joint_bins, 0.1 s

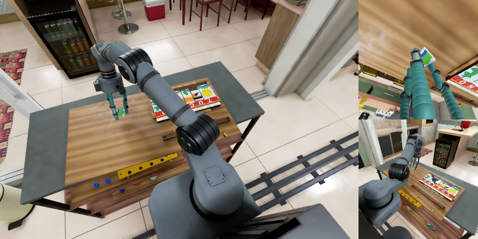R joints 4 -26 62 51 -15 96 -76, 592 221 86, -29 13 -95, 87 -38 -31, 58. Torso joints 824. Base. Camera 6 140 767, 52 -22 -82, -39 -92 0

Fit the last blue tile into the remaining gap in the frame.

140 125 123 140 141 111 152 101 128 128 128 128
